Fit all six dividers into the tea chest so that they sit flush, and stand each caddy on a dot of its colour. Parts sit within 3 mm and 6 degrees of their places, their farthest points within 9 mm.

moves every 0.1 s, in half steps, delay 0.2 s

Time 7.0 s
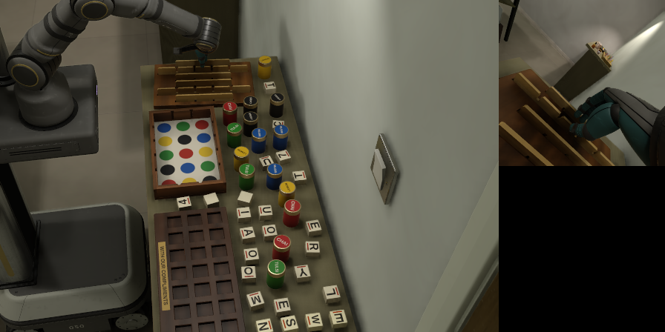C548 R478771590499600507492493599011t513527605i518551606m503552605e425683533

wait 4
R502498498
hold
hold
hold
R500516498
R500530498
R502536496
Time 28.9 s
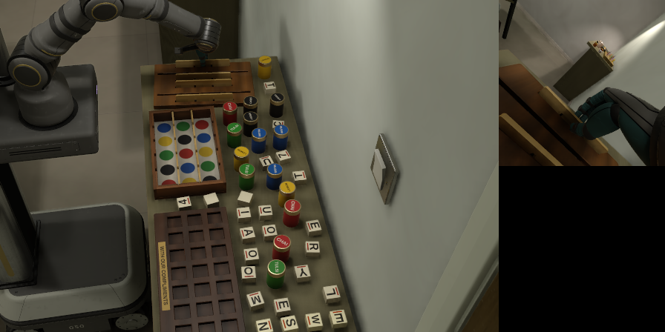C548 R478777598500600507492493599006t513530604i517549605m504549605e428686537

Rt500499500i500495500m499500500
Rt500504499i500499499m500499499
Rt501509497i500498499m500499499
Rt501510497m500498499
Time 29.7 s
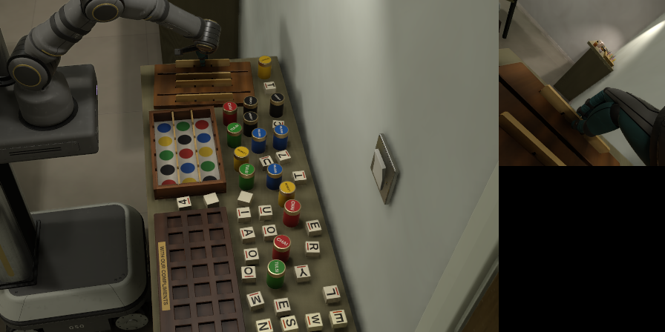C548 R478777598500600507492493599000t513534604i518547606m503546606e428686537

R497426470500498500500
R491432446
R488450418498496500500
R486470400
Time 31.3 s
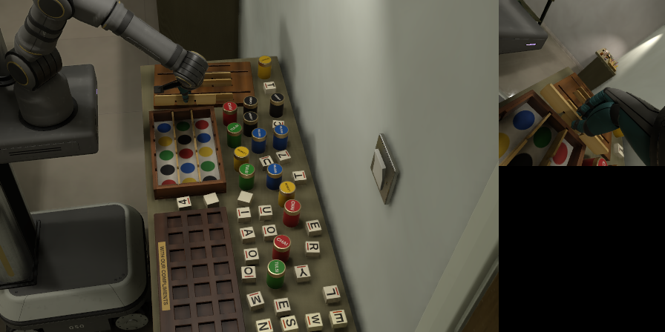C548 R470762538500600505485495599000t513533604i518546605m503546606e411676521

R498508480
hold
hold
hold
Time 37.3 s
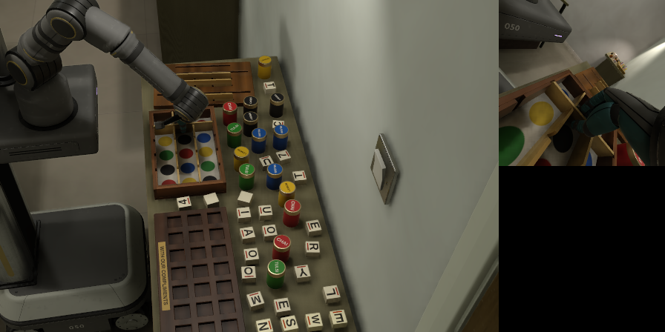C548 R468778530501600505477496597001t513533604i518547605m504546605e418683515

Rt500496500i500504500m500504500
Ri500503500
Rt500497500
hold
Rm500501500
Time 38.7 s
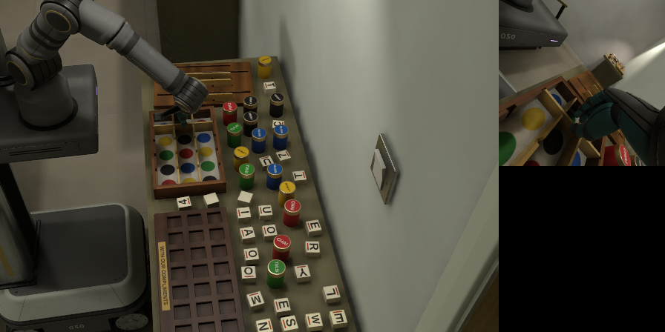C548 R469769532501600505478496597012t513527604i518551605m504552605e415679517

R523494611502508502500
R527498621502510502500
R527500623502510500500
R527500623502510500500
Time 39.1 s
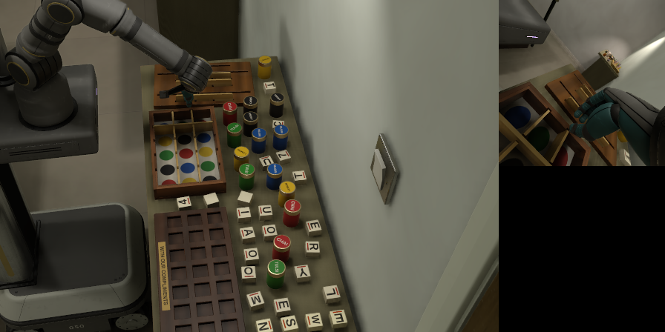C548 R473768551500600505483495598012t513527604i518551605m504552605e416678523

R525502621502510500500
R524508609502510500500
R520514592502508500500
R515514564502506500500
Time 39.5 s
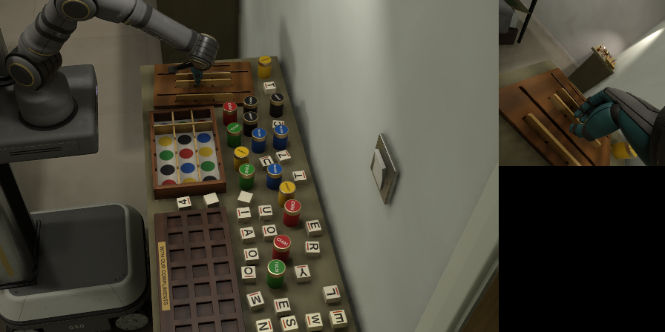C548 R477768573500600506489494599012t513527604i518551605m504552605e420680528

R509512540
R506506518
R502502508
hold
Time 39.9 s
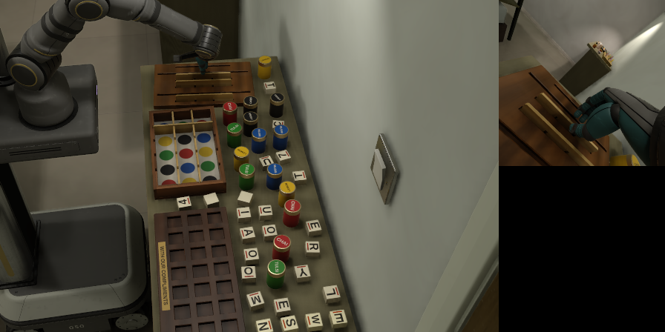C548 R479771582500600507492493599012t513527604i518551605m504552605e423682531

hold
R500500498
hold
hold
R500500498
R500500496
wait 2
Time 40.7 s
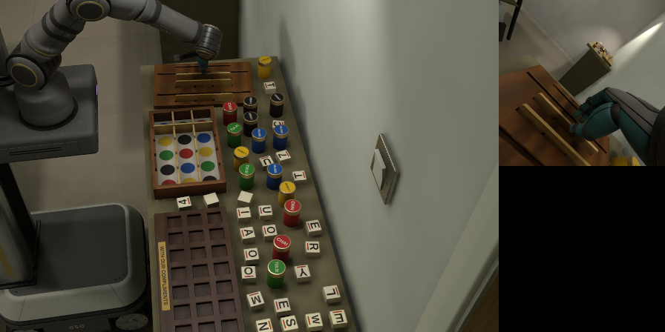C548 R479771583500600507492493599012t513527604i518551605m504552605e423682531

hold
R500514500
R500528500500500502500
R500534500
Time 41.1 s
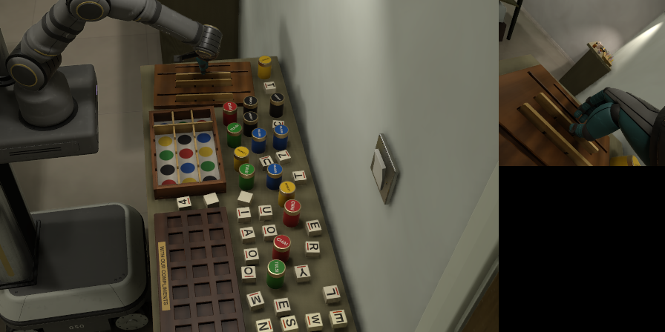C548 R479771582500600507492493599012t513527604i518551605m504552605e423682531

R502528500t500503500i500497500m500497500
R502518500t500505500i500495500m500495500
R500510500i500495500m500495500
R500504498t500505500i500494500m500495500
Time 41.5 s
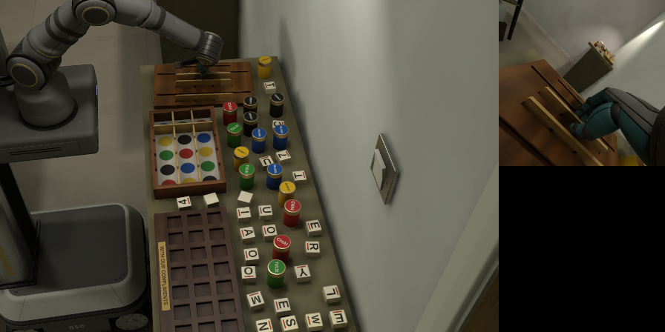C548 R479777582499600507492493599009t513528604i518550606m504550605e426684530

Rt500505500i500494500m500495500
Rt500501499i500498499m500499499
Rt500505498i499496498m500499499
Rt501507497i499496497m500498498
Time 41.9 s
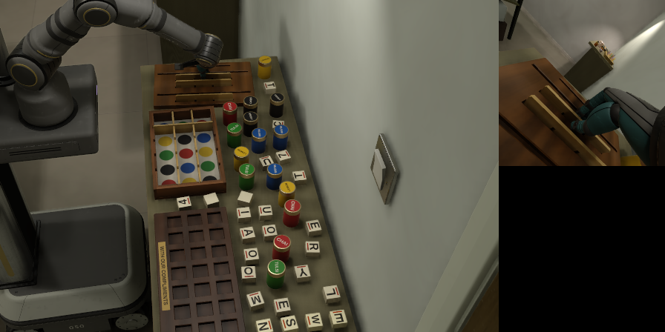C548 R479777582499600507492493599001t513532605i518546606m504546606e427685530

Rt501508497i499495498
R500490500
R500476500t500507498m500497499
R500454496t500506498
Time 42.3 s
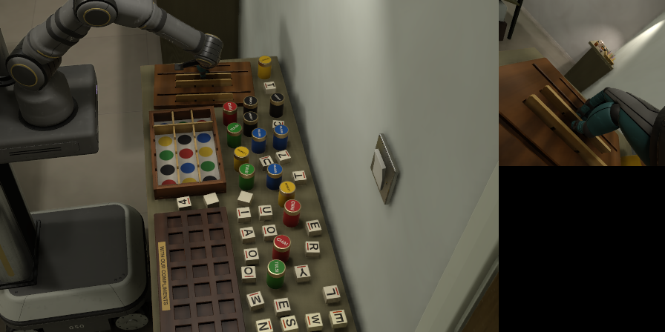C548 R479778582499600507492493599000t513533604i517546605m504546605e427685530

R498436488
R497428466
R491432440500498500500
R488450410498496500500
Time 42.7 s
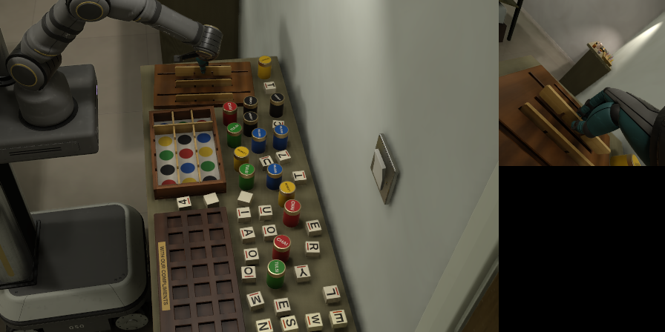C548 R479767580500600507492493599000t513532604i517545605m503545605e421680530

R483470390498494500500
R483486378
R483496374500496502500
R483500374498496502500
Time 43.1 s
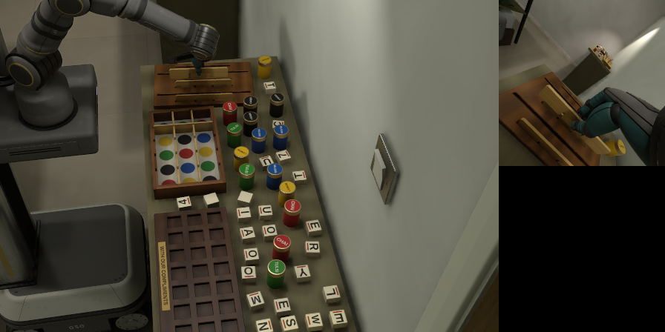C548 R477760564500600506490494599000t513532604i517545605m503545605e416677528

R483502376498494500500
R481504378
R483510380498496500500
R485518390498496502500
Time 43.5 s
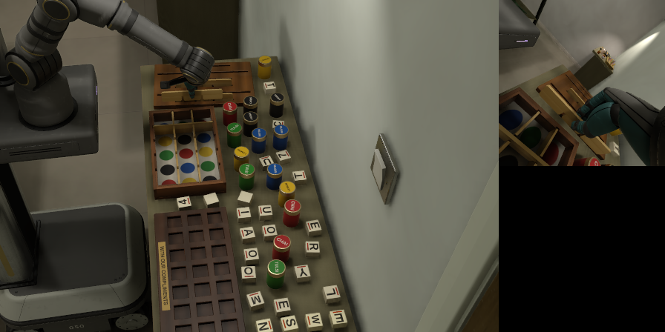C548 R473760538500600505486495599000t513532604i517545605m503545605e412677520

R486524406498496502500
R490522434
R495514456
R496508480
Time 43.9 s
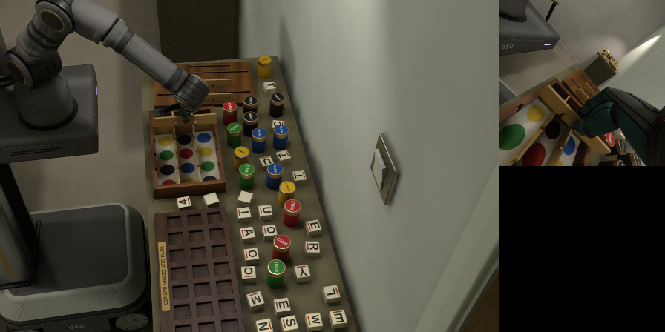C548 R470764520499600505484495599000t513532604i517545605m503545605e414680514

R500502492
hold
hold
hold
hold
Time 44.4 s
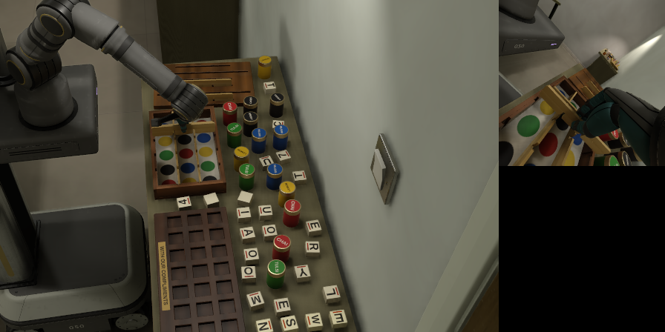C548 R470765517499600504484495599000t513532604i517545605m503545605e414680513

R502498502
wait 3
R500506500498500498500
R500510500496498498500
R500514500
R500516500
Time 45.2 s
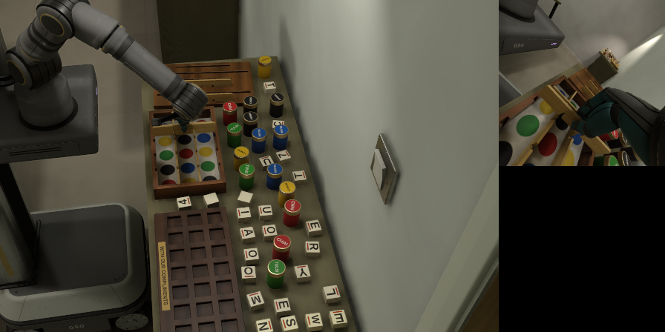C548 R470765517500600504484496599000t513532604i517545605m503545605e414680513

R500516500
R500516500
R500514500
R500514500
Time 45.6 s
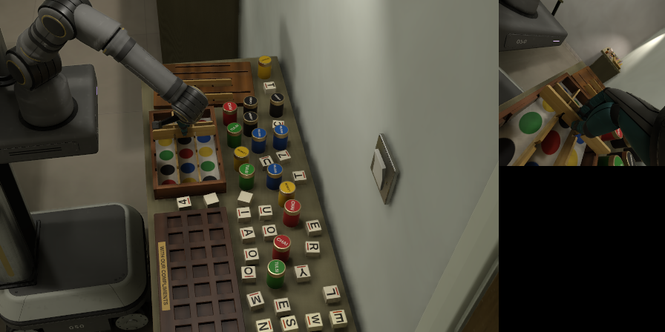C548 R470768517500600503484497599000t513532604i517545605m503545605e415681513

R500510500
hold
hold
hold
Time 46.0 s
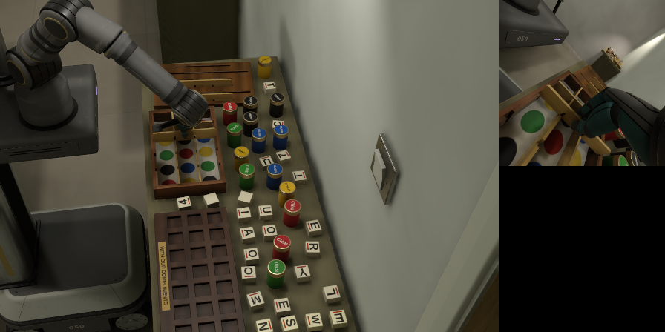C548 R470771518500600503484497599000t513532604i517545605m503545605e416682512

R500514500t501511496i500492497m500496498e506504504
R500526500500502500500t502518493i499488495m500494497
R500532500t502518493
R500528500i499488495
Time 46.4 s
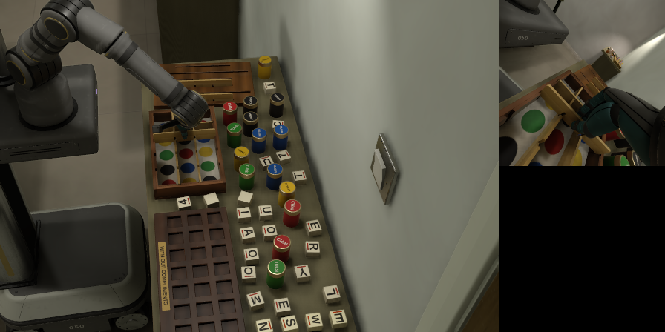C548 R470772518500600503484497599000t512533604i518545605m503545605e416682513

R500522500
R502514500i501487494
R502508500
hold
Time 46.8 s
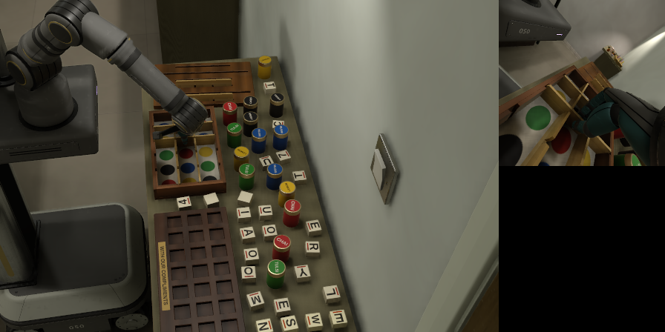C548 R470776517500600503484497599000t512533604i515545605m503545605e418684512

hold
R500502500t502513495i499491496m501496498
R500500500t500505499i500497499m500499500
R500498500t500499500i500501500m500501500
R500496500t500499500i500501500
R500488500t500498500i500502500m500502500
R502476500t500498500i500502500m500503500
R502462508t500496500i500504500m500504500
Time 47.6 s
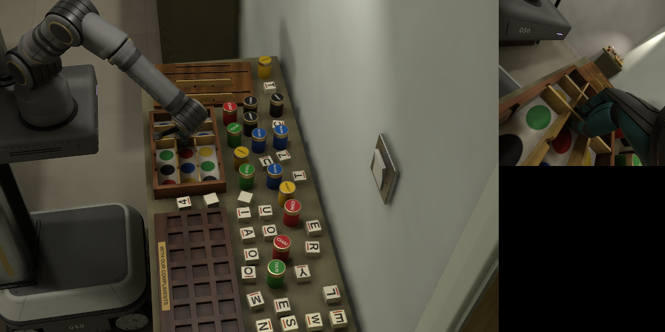C548 R470777517500600503484497599002t512531604i518546605m503546605e418684512

R504454520t500497500i500504500m500504500
R509462548502502500500
R514476578502504500500t501499500
R520490604502506500500i500501500
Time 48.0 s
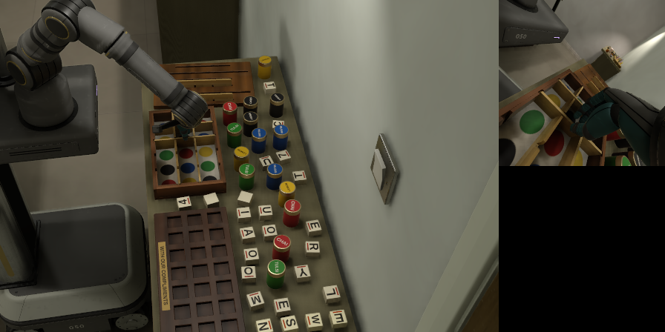C548 R470771519500600503485497599009t512528604i517550605m503550605e416682514

R523496619502506500500
R523498627504504500500
R523498627504504500500
R521500627504504500500
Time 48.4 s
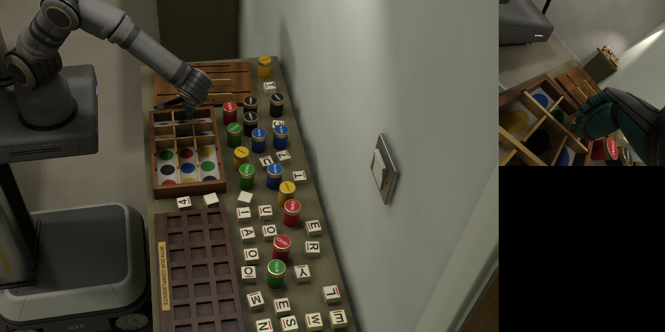C548 R474768539500600504488496599011t513527604i518551605m503551605e416679521

R521502625502504500500m501500500
R519508612502504500500
R518514594502504500500
R512516568504504500500
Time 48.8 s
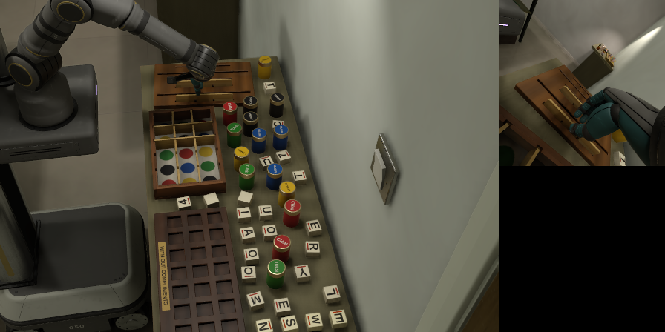C548 R477768560500600505490495599011t513527604i518551605m503551605e418679525

R509512544
R506506520
R502502506
hold
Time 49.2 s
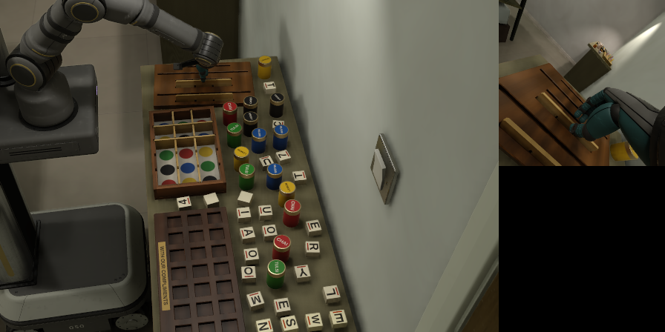C548 R480770574500600507492493599011t513527604i518551605m504551605e422682529

hold
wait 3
R500500496
hold
hold
